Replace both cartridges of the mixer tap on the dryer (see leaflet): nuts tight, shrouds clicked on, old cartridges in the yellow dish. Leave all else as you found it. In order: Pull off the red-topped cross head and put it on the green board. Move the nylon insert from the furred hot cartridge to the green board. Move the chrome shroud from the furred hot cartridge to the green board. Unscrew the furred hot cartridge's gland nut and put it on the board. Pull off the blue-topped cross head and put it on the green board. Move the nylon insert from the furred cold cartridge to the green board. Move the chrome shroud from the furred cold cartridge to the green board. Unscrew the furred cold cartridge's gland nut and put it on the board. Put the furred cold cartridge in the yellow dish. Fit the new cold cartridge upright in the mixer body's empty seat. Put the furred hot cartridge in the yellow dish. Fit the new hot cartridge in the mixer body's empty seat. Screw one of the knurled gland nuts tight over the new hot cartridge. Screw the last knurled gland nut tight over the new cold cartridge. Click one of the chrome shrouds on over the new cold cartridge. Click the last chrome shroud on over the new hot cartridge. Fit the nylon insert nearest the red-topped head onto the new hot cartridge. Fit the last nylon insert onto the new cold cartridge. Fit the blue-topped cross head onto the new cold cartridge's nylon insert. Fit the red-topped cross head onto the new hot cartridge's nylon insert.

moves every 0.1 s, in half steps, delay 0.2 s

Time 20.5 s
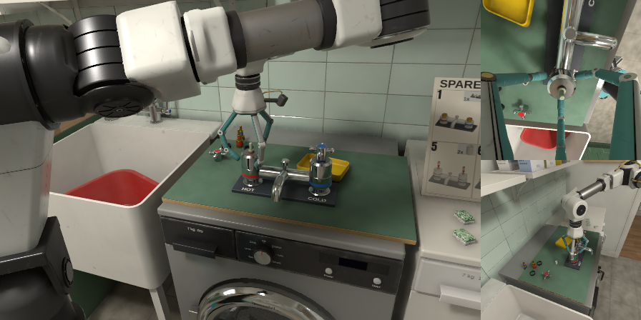C529 R500616449500600500434500425062t500463686i532519686m468519686e548517379

R498500498t500503493i498499493m502499493
R498502498t500505487i496497487m504498487
R498502498t500505487i496498487m504498487
Rt500504489i497498488m503498488
Rt500504494i501500501m504498493
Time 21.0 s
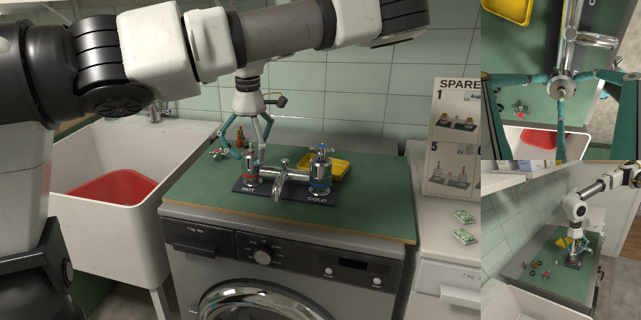C529 R500616449500600500434500425052t500468674i528516675m472516675e548517379

Rt500504497m500500501
R498492498i493496497m505497499
R498488498t500513495i480489488m516490493
R498486498t500521489i471484481m527484484
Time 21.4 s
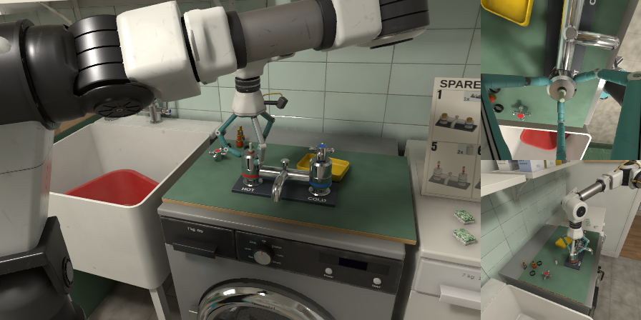C529 R500616449500600500434500425050t500470669i529516674m473516671e548517379

R498484498t500523488i471484483m529483483
R498490496i473484485
R498492496
R498492498
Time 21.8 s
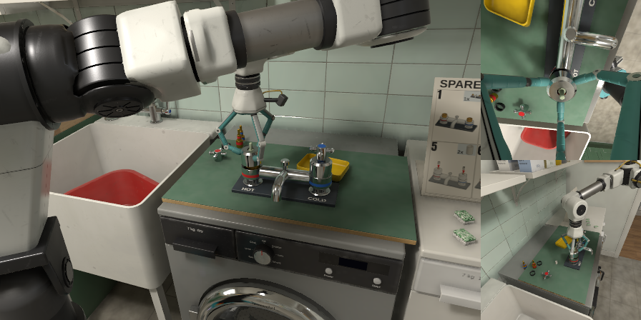C529 R500615449500600500434500425046t500473667i526516671m473515669e548517379

R498490498
hold
R498492498
R498490498
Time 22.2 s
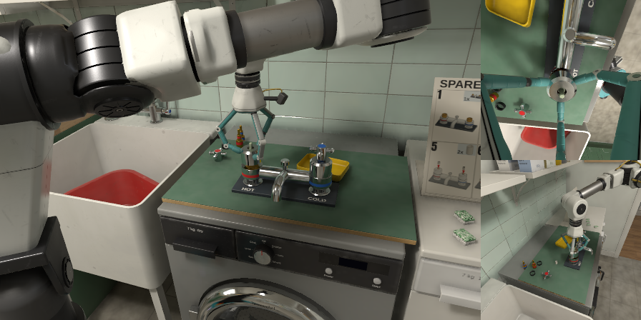C529 R500614449500600500434500425046t500473667i526516671m473515669e548516378

R498488498i473483485m530484483
hold
hold
R498496498
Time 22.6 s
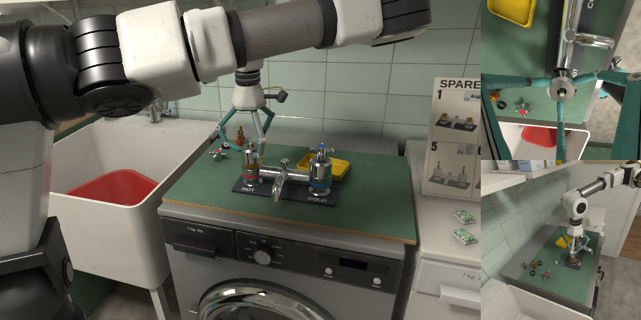C529 R500612449500600500434500425046t500473667i526516671m474515669e548516378

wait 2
R496478496
R496458496
R498436498
R498430498
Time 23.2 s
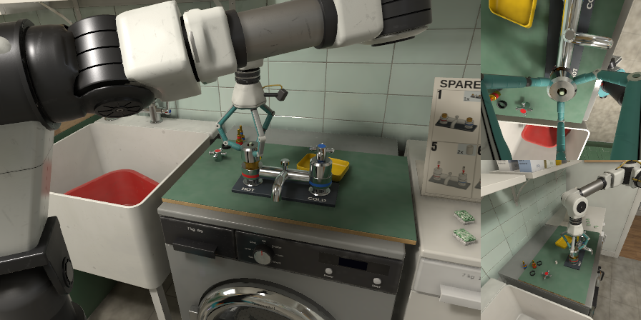C529 R500609449500600500434500425046t500473667i526516671m474515669e548515377

R502436506t500520491i473483486m530484482
R509450517
R522474537
R534494560
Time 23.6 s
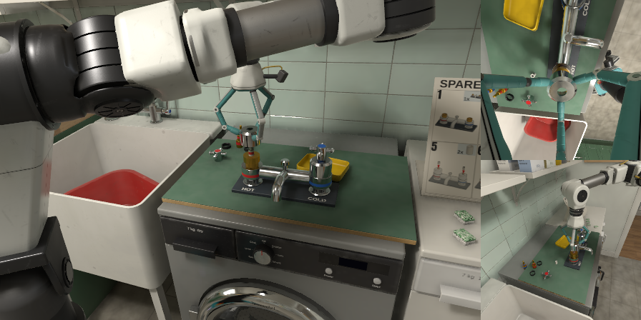C529 R500599451500600500434500425046t500473667i527516671m474516669e548514376

R547518579
R554538592500498498500
R554558592
R551572585
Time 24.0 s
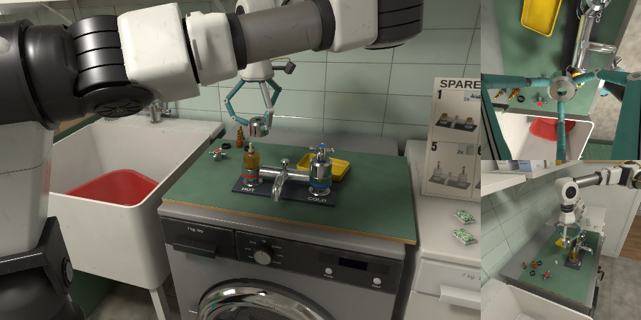C529 R508601463499600500434499425046t500473667i527515671m474516669e547520384

R545586575
R538596562
R527602544502498498500
R518598527m529483481
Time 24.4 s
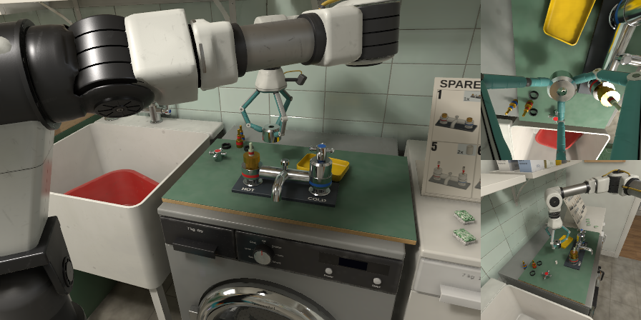C529 R517615478499600499435499424046t500473667i527515671m474516669e545529394

R507580512
R502556504
R498530498
hold
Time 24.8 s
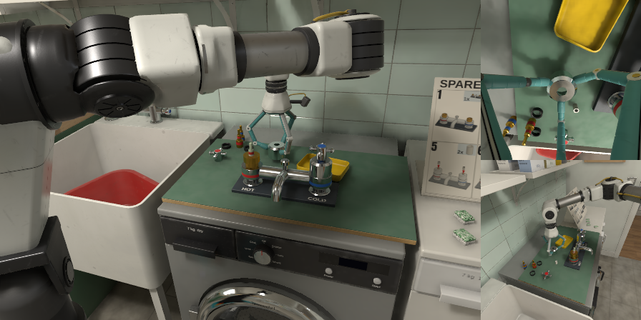C529 R519631482500600499435499424046t500473667i527515671m474516669e543535399

hold
hold
R498496498t500515494i478488491m523487487
Rt500505498i492496498m509495497
R498494498t500499500i500500502m500500502
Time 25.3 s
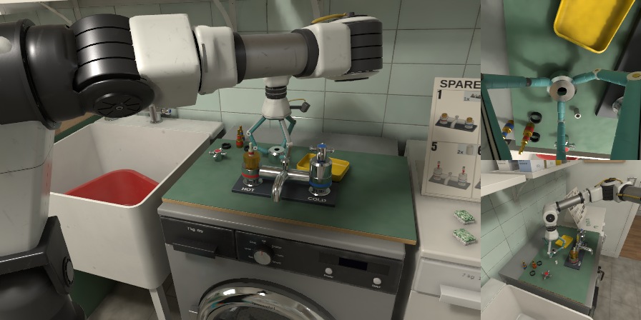C529 R519633482500600500435500424046t500473667i527515671m474516669e543535399

Rt500499500i501500505m499500505
Rt500499500i501501507m499501507
Rt500498503i501501509m499501509
Rt500494515i504503516m496502516
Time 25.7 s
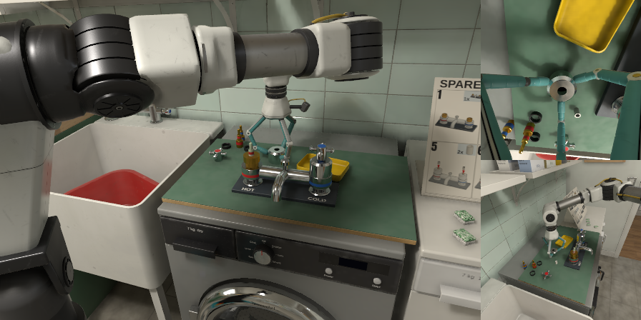C529 R519632482500600500435500424050t500471668i529516675m473517673e543535399

R498492498t500493519i504502513m495502515
R498472498t500495513i502501504m497500505
R498448498500504500500i499499496m500499498
R495420492500518500500i499499494
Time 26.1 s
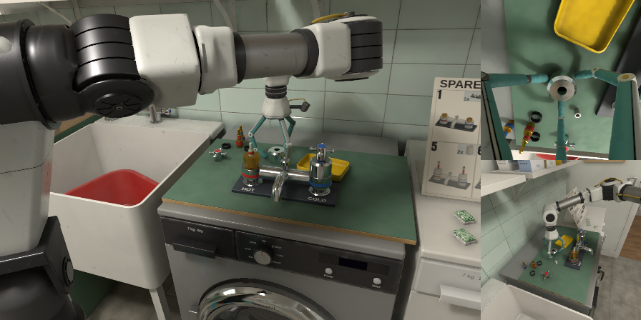C529 R519632482500600500435500424063t500463685i534519692m467520690e543535399

R491402483500536500500i500500497
R480392465500562500500
R469392448500582500500
R458406433500596500500
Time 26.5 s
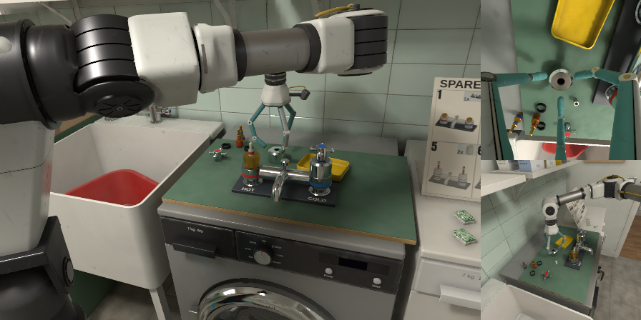C529 R518618481500600500425500433061t500463686i532518686m468518687e544529395

R453424423500602500500e515464449
R447442413500604502500
R444454406500602502500
R444470404498590502500
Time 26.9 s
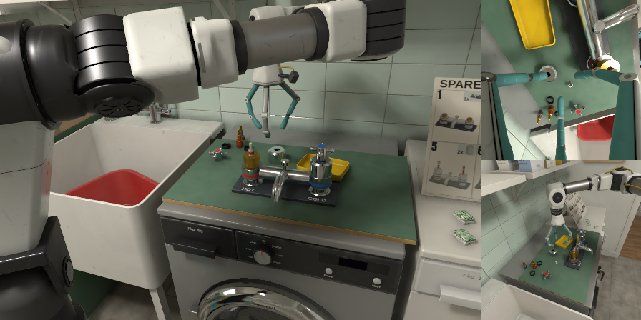C529 R511603469501600501401501486062t500463686i532518686m468518687e547522386

R445488410498572502500
R458508431498550502500
R473528454498532502500
R485550477
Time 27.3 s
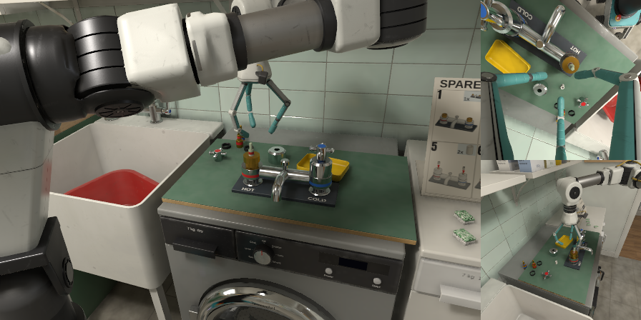C529 R502598453501600501407501537062t500463686i532518686m468518687e548515377

R495568492
R498572498
R498564498
R498540496
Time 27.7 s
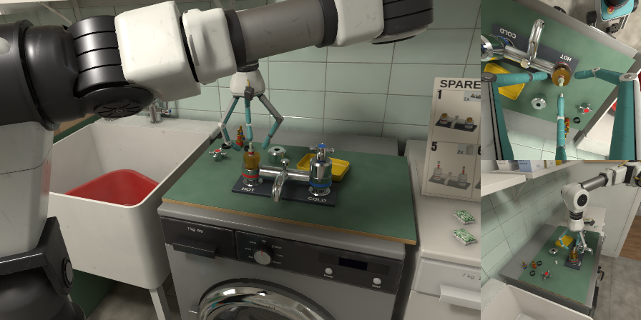C529 R500608449500600500411500546062t500463686i532518686m468518687e548516378

hold
R498502498
hold
hold
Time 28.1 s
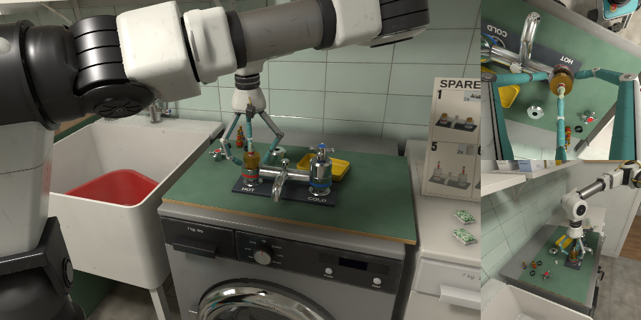C529 R500615449500600500411500546062t500463686i532518686m468518687e548517379

hold
R498512498t500503493i498499493m502499493
R498524498t500505487i496498487m504498487
R498524498t500505487i496498487m504498487
Rt500504489i496498489m503498488
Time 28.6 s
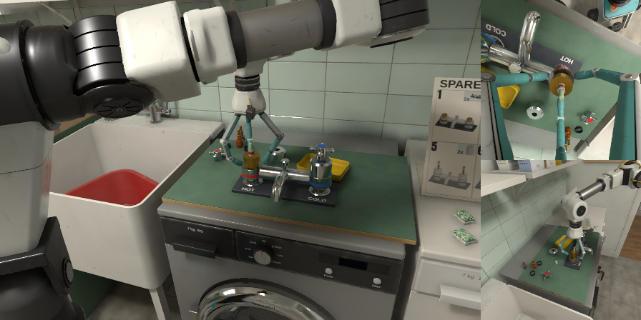C529 R500617449500600500411500546055t500466679i529517679m471517680e548517380

Rt500504494i496498494m503498493
Rt500504496i496498496m504498496
Rt500504499i497498499m503498499
R498496498500496500500t500505500i495497500m505497500
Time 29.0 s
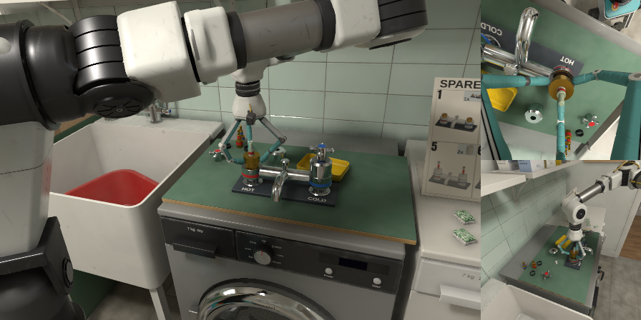C529 R500619449500600500411500546044t500472668i524514668m475514668e548518380

R498496498500492500500t500501500i500499500m505497500
R498496498500488500500t500499500i500500499
R498498498500480500500t500509495i489493494m509495495
R498498498500464500500t500517491i481488489m517491490
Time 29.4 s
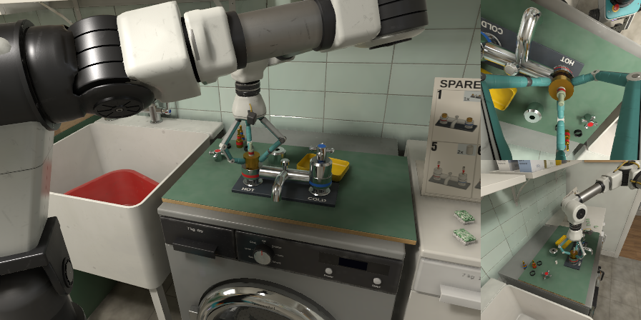C529 R500619449500600500409500543041t500473668i524514669m478512669e548517380

R498498498500428500500t500519490i479487488m518490488
R498496498500390500500t500517491e502504496
R498496498500366500500m518489489
R498496498502356500500t500517491i478487488m519488488
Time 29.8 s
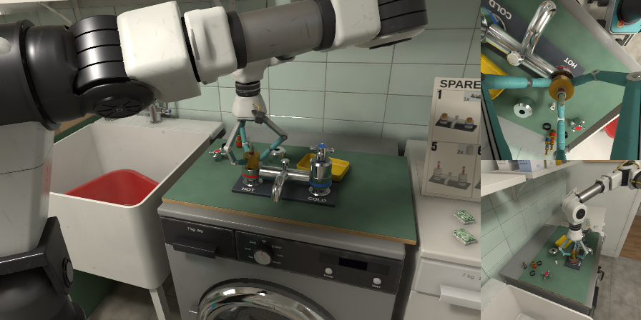C529 R500619449500600500400500505038t500475666i523514667m479512667e548518380

R498496498502354500500t500519490i476486486m522487486
R498496498502354498500t500521488i474484484m524485484
R500496498502354498500t500522488i472483483m525485483
R500494498502354498500m525484483
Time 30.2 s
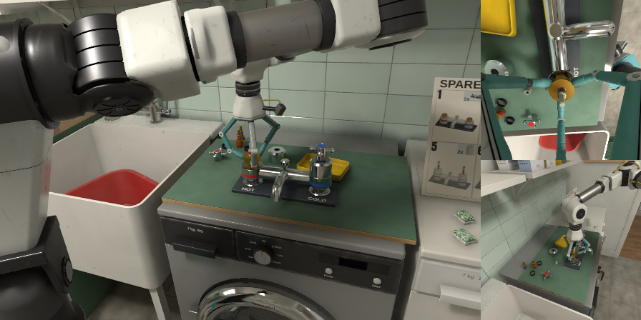C529 R499619449500600500433500425037t500476666i523514667m480513667e548518380

R500494498500354500500i472484483e502502492
R500494498500354500500
R502494500502356500500
R502494500502356500500
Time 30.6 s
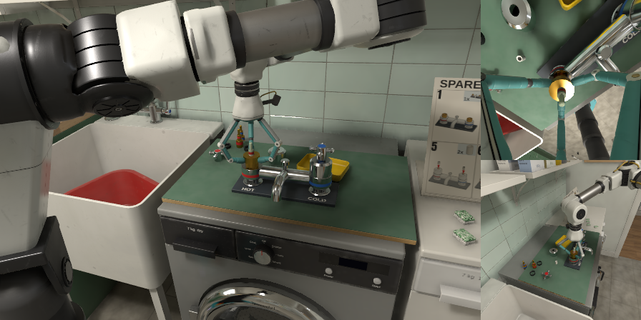C529 R499619449500600499517499401037t500476666i523514667m479513667e548518380

R502494500502354500500
R500496500500354500500
R500494502500354502500
R500494502500354502500e502502494
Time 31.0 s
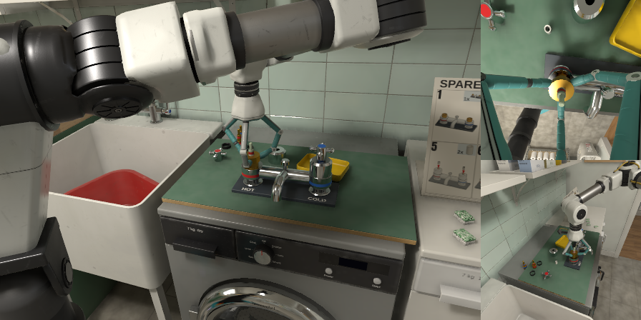C529 R500619449501600500587499451037t500476666i522513667m479513667e548518380

R500494502500354502500
R500496502500354502500
R498496502500354502500
R498494502500354502500
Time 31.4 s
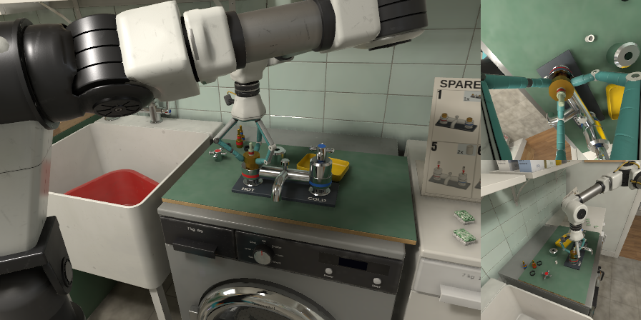C529 R500619449501600500592499538037t500476666i523513667m479512667e548518380

R498494502500354500500m526485482
R498496502500362500500
R496496502500404500500
R496496502498452500500
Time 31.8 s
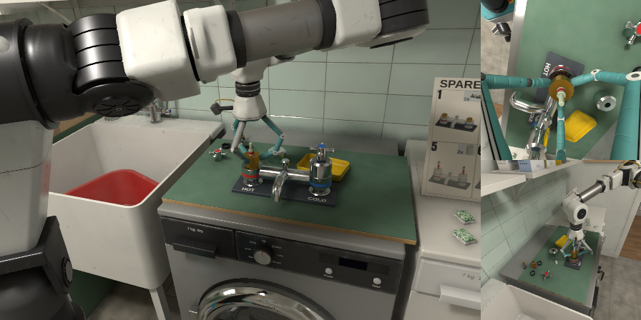C529 R500619449500600501529499596037t500476666i523513667m479513667e548517380

hold
Re502510500
R496496502500500500500
hold
